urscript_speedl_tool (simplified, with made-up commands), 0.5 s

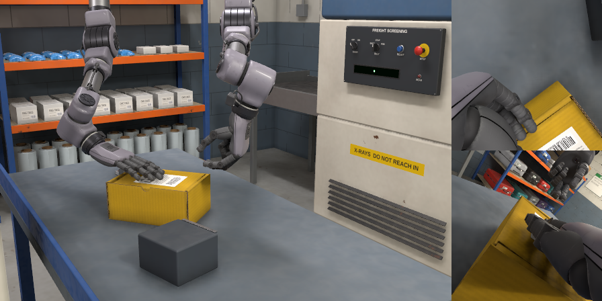R -253 448 1312, 25 96 -11, 89 -28 -37, 30, tips 55 104 75, 30 144 96, 5 153 103, -20 145 97, -44 122 85. L -51 337 1229, -84 46 30, -43 -89 15, 22, tips 15 -29 124, 22 -65 125, 5 -66 126, -11 -40 66, -27 -38 60. Base. Camera 505, 0 26 97, 100 1 0

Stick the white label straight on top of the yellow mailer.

right: speedl(in_tool([0.004, 0.072, 0.014, 0.00, 0.00, 0.00]), a=5)
right: rq_move(177)
right: set_thumb([0.000, 0.000, 0.000])
right: set_index([0.000, -0.002, 0.001])
right: set_middle([0.000, 0.008, -0.008])
right: set_ring([0.000, 0.000, 0.000])
right: set_little([0.000, 0.000, 0.000])
left: speedl(in_tool([0.000, 0.000, 0.000, 0.00, 0.00, 0.00]), a=5)
left: rq_move(196)
left: set_thumb([0.000, 0.000, 0.000])
left: set_index([0.000, 0.000, 0.000])
left: set_middle([0.000, 0.000, 0.000])
left: set_ring([0.000, 0.000, 0.000])
left: set_little([0.000, 0.000, 0.000])
set_base([0.000, 0.000, 0.000])
